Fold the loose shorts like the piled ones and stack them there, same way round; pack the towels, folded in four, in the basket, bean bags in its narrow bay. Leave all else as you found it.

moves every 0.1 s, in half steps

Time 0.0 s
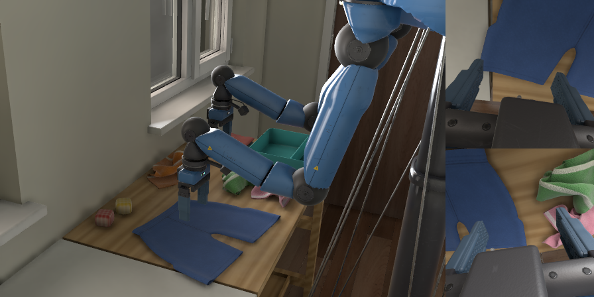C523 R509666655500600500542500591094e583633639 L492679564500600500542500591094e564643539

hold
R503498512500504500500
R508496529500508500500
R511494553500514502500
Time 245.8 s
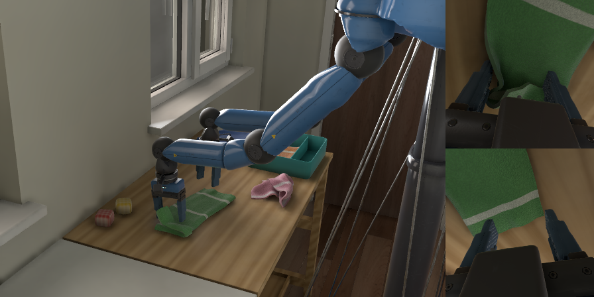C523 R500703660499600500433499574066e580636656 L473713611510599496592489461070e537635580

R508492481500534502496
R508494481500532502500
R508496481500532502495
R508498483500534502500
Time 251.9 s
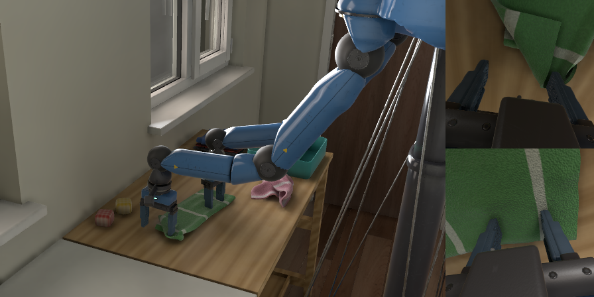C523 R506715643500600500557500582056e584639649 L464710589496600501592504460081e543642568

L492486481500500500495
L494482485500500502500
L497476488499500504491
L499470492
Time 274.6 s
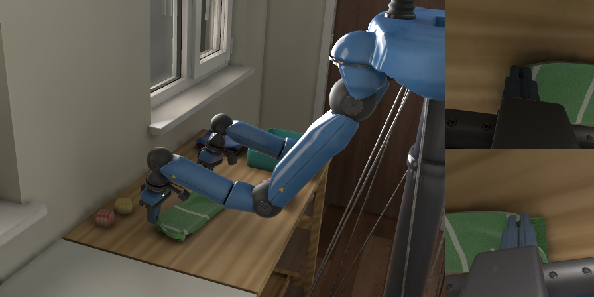C523 R496707661473596500549514586004e589670656 L460707598486596523549486586004e543670566

R519468490508500517500 L519468490510502515500
R523468489510500515500 L523468487510500515500
R525470487510500515500 L525470487510500515500
R524474485508500513500 L525474487508500513500
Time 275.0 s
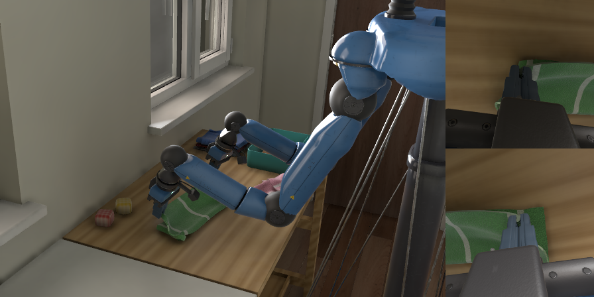C523 R500700659462592506547513587004e597674653 L464700595476592530551486585004e552674563

R524480485505500511500 L525478487507500511500
R526482485505500507500 L526482485505500507500
R530482484503500506500 L528484484505500505500
R530484482503498506500 L530484484505502505500
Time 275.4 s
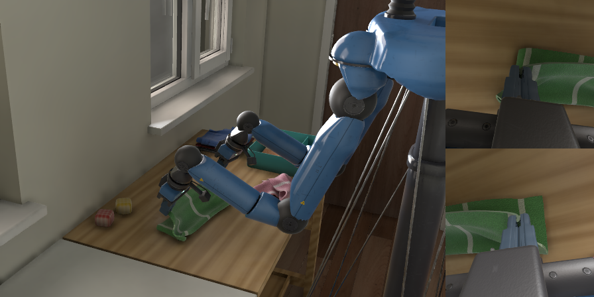C523 R506695655456589510546513588004e604677651 L470696592469589534551486585004e560677560

R530488482503498506500 L532488482502502504500
R530494482502500504500 L532494482502500502500
R530498482 L530498482502500502500
R532502482500500502500 L530502482
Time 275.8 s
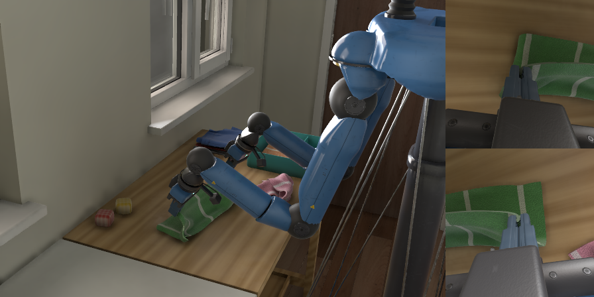C523 R513693651453588512546513588004e611679650 L477694588467588535552486584004e567679558

R532506482 L530506484
R526508485 L527506487
R519506490 L519506490
L509504495
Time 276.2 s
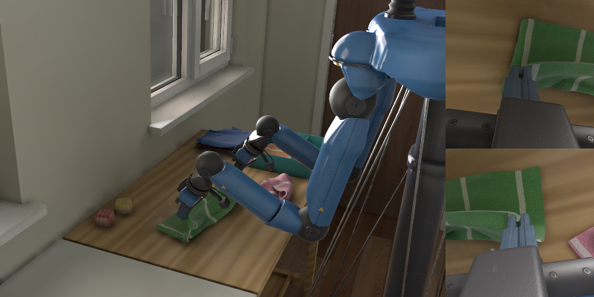C523 R519695648452587512546513588004e617680650 L483695585467587535552486584004e573681557

R502502498
L500500500
hold
hold
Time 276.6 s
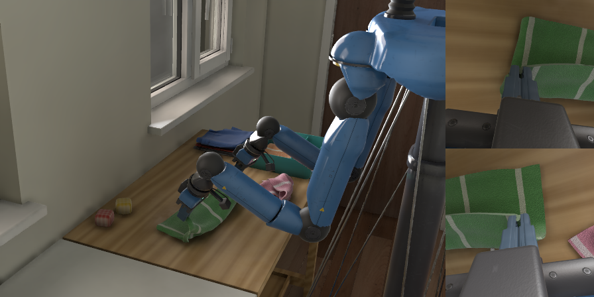C523 R519695648453587511546513588004e617680650 L483695585467588535552486584004e573681557

hold
hold
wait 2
R498488502500498502500 L498490500502500502500
R497478504499494504500 L496478499504500501500
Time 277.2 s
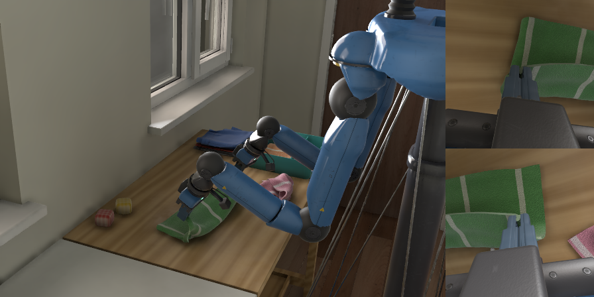C523 R519694648452587511545513588004e617680650 L483695585466587536552486584004e573681557

R491466509499492504500 L492466499504500501500
R487460512499490506500 L488458502506502503500
R485456512497490508500 L484454502508502503500
R483456512497490508500 L484456500508500503500
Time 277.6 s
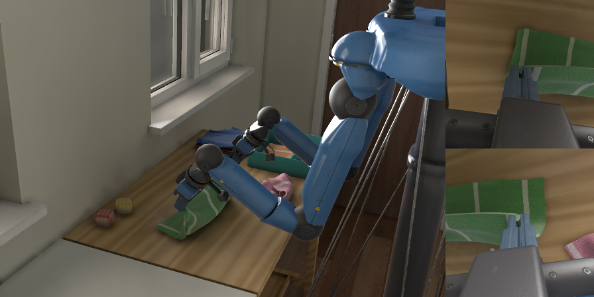C523 R516686650447585507538517591004e614680651 L480686585465585540553483583004e568680557

R483456512499490508500 L482456502506500503500
R481458512499490508500 L482456504506500503500
R479458513499490506500 L480458505507500505500
R478460515499494506500 L480460505507500505500
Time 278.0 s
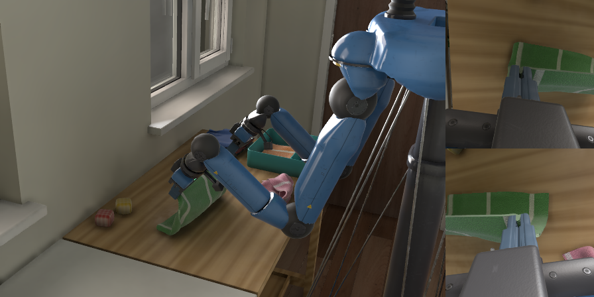C523 R512677653443582502531520593004e608678652 L476676585462582544553481582004e561678557

R476460515501496506500 L476460505504500503500
R472460518503498506500 L472460506502500504500
R470462520503500506500 L471462508503500506500
R468462520503500506500 L471462508503500506500
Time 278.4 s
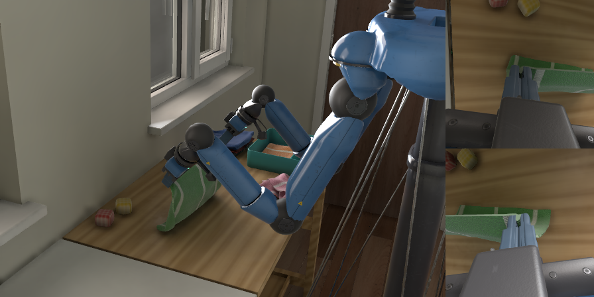C523 R506668656439579501528520594004e601675654 L471668587460579546554480582004e553675557

R470464520505500505500 L471462508503500506500
R470464520505502505500 L470464506501500506500
R474466519502502504500 L472466504501500506500
R478470519502502504500 L474468503503498506500
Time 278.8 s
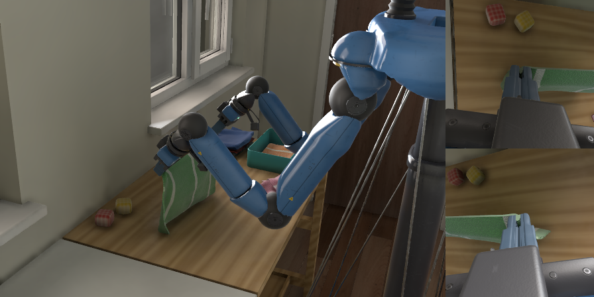C523 R500661659436577503527520594005e593672655 L465661589458577548555480581004e546672558

R480472519 L476470503
R480472519504500501500 L480472503501498504500
R482472518504500501500 L480472501
R484474516502502504500 L482474498499500504500
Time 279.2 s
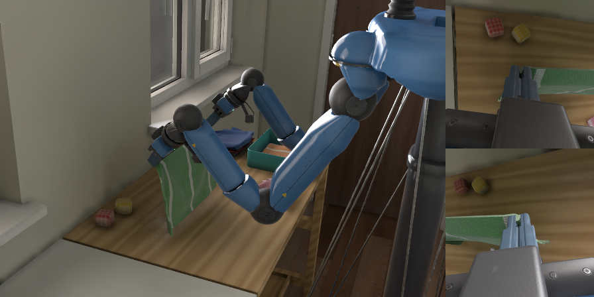C523 R494654662434575503526519595005e587668656 L460654591455575549555480581004e541669559

R490482513 L486480498
R494488513 L489486495500498502500
R499492510 L493492495
hold
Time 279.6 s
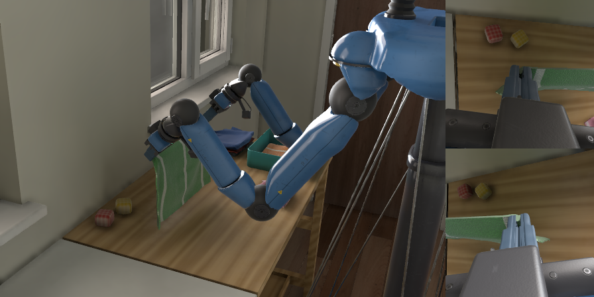C523 R492651663433574503526520594005e584667657 L458651592455574550556480580004e538667559

hold
hold
hold
hold
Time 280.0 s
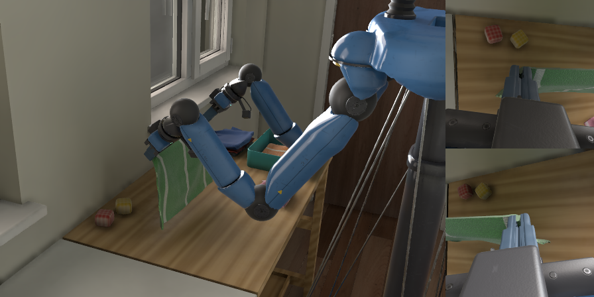C523 R492651663433574503526520594005e584667657 L458651592455574550556480580004e538667559

hold
hold
hold
hold
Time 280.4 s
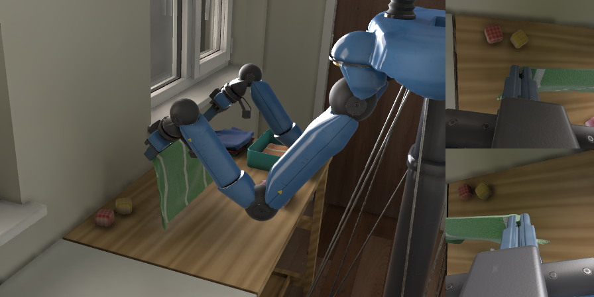C523 R492651663433574503526520594005e584667657 L458651592455574550556480580004e538667559

hold
hold
hold
hold
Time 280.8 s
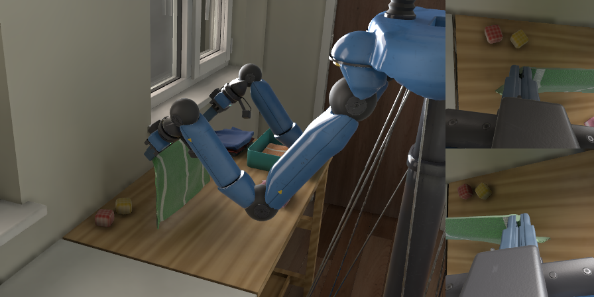C523 R492651663433574503526520594005e584667657 L458651592455574550556480580004e538667559

hold
hold
hold
hold
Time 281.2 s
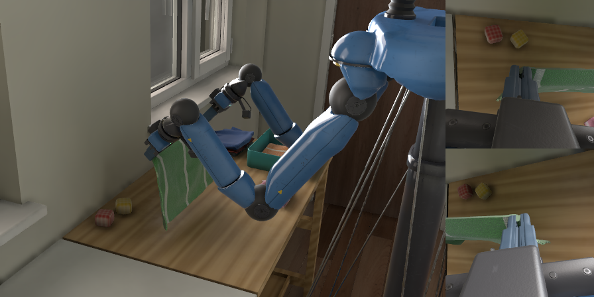C523 R492651663433574503526520594005e584667657 L458651592455574550556480580004e538667559

hold
hold
hold
hold
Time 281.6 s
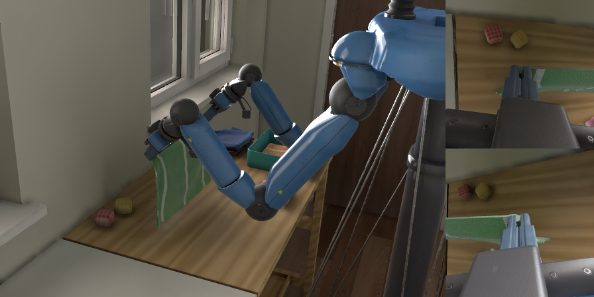C523 R492651663433574503526520594005e584667657 L458651592455574550556480580004e538667559

hold
hold
hold
hold
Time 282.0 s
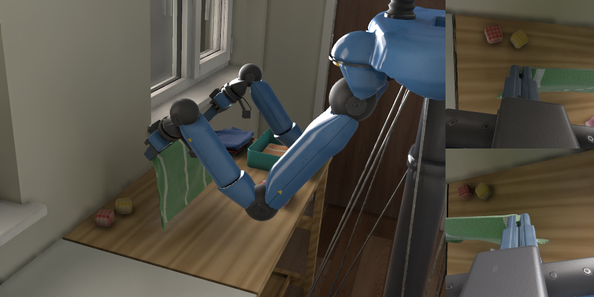C523 R492651663433574503526520594005e584667657 L458651592455574550556480580004e538667559

hold
hold
hold
hold
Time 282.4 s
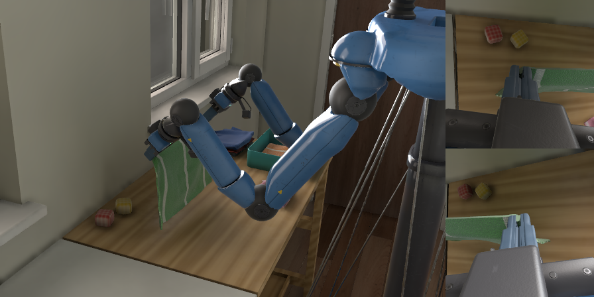C523 R492651663433574503526520594005e584667657 L458651592455574550556480580004e538667559

hold
hold
R493502511 L490500497
R482502514 L478502503
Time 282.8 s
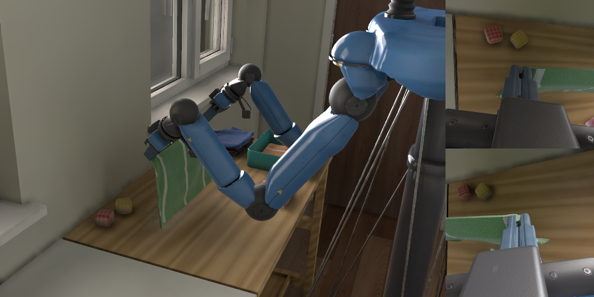C523 R491651664433574503526520594005e584666657 L458651592455574550556480580004e537667559

R474504517502502498500 L471504508496498499500
R470508518501502496500 L467506510
R474510515 L471510510498498498500
R481512510500502498500 L479512507498498498500
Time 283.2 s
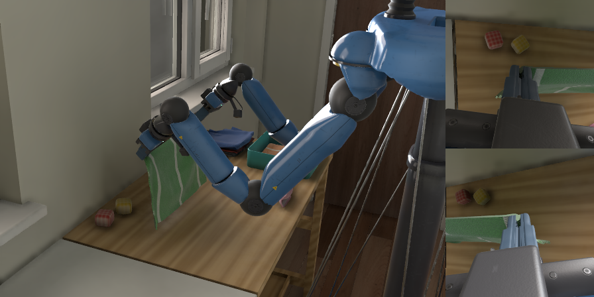C523 R485652666435576503527519594005e580664658 L452652596456575549556480581004e534664561

R491514507499502496500 L488514502498498498500
R499518504499500496500 L496516499498498498500
R502522502499500496500 L501524496498500496500
R506528501499500496500 L505528493496500497500
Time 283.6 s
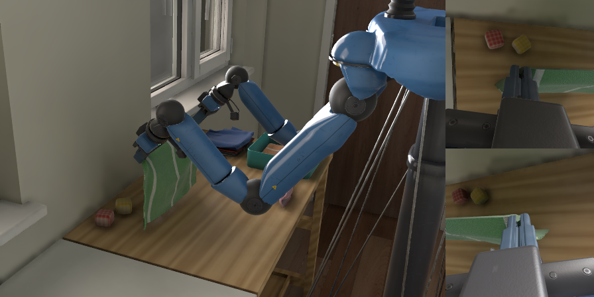C523 R483655667436577502527520594004e580664658 L450655596457577548555480581004e534664561

R512530498499500496500 L509530491
R518532496499502496500 L513530490498498498500
R527532493 L522530485498498496500
R535530488500500498500 L532530480
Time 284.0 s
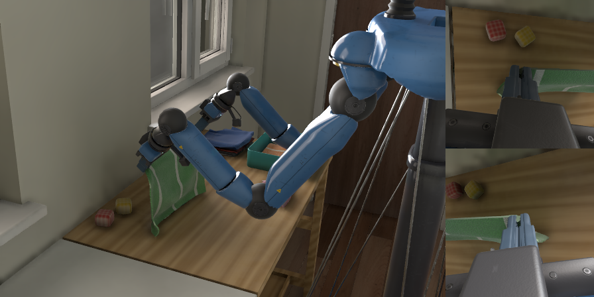C523 R486663665438579502528520594004e584667658 L453662595459579546554480582004e539667561

R536530485499500496500 L534530480498500498500
R535530488 L532530480498500498500
R533530490499502496500 L530530482498500496500
R533530490 L530530482
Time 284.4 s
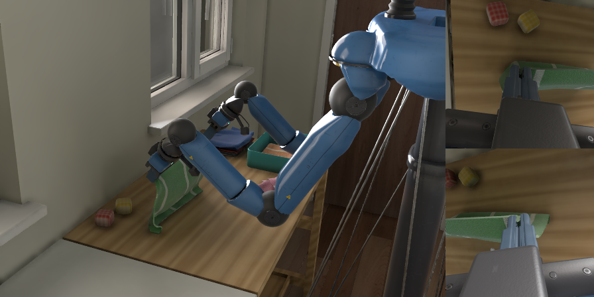C523 R493668662440580501528520594004e591671656 L460668592460580546554480582004e546672559

R531530490499500496500 L528530482498500496500
R531530488499500496500 L528528482
R533530488499500496500 L530528482498498496500
R533530488499500496500 L530530482498498496500
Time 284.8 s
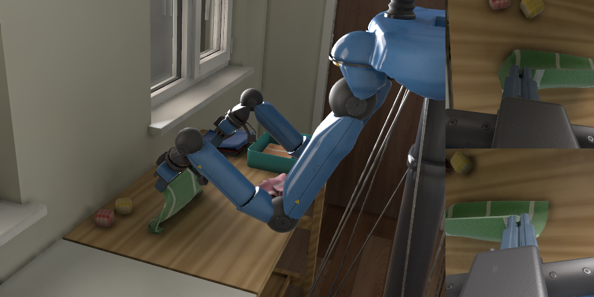C523 R500675659442581500529521594004e598675655 L467675588463581545553479582004e553675558

R533530488499500496500 L530530482498500496500
R535532490499502496500 L530532482498500496500
R535534488499502494500 L532532480498500496500
R535534488497500494500 L532534480498500496500
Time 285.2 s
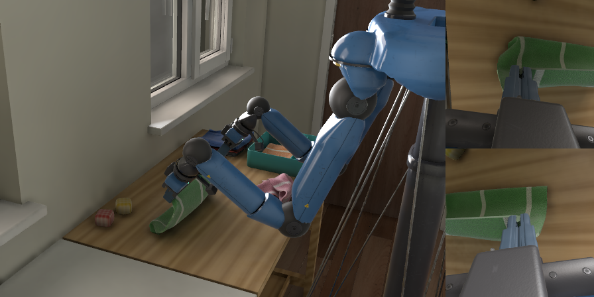C523 R507682656444583499530521593004e606677653 L474682585465583544553479582004e561678556

R537534487497500494500 L532534480496498497500
R537534487 L534534480496498497500
R537536487499500496500 L534534480498500496500
R537536487499500494500 L534534482498500496500
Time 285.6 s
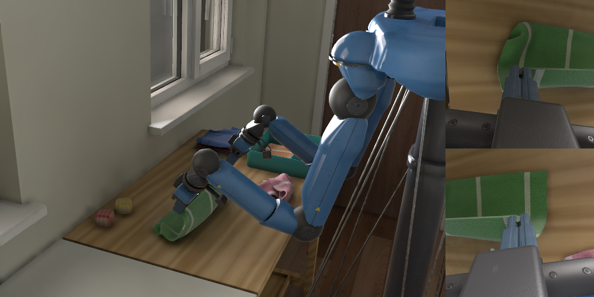C523 R514689652446584497530522593005e614680653 L481689582467584543553478582004e569680555

R531530488 L526528483498498496500
R523520493499502496500 L518520486
R514512498 L511512491498500498500
hold
